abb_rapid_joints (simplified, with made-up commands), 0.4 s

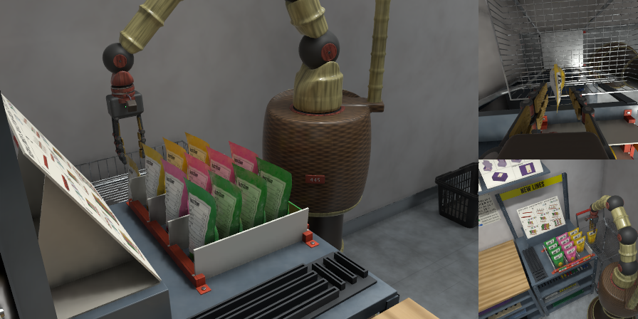R joints 60 24 31 81 0 45 81, 337 -538 94, 0 1 -100, -62 78 1, 46. Torso joints 259. Base. Camera 1493 -22 600, -90 -15 -40, -15 99 -3
MoveAbsJ [60.4,24.2,30.6,80.7,0.4,44.8,80.8], v10, fine, tool0;
g_MoveTo 45.9;
Set_torso [259.0];
Set_base [0.0,0.0,0.0];

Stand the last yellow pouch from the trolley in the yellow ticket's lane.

MoveAbsJ [60.3,29.3,32.9,78.9,0.4,39.0,81.3], v200, fine, tool0;
Set_base [-0.1,-0.1,0.0];
